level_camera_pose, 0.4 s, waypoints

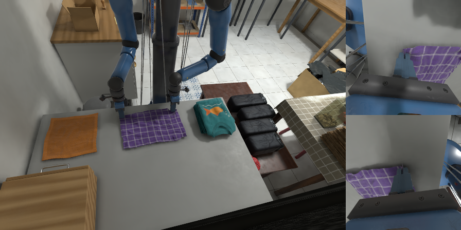R -224 874 609, 4 98 -20, -22 21 95, 3. L 88 875 682, 4 98 -21, 22 -21 -95, 2. Base. Camera 900, 8 81 59, 99 -10 0
R444719402504598480478521595003 L522719420504598479522479405002 B500500500

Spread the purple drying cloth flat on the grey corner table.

R444718402504598480478520595004 L522718420505598480522479405004
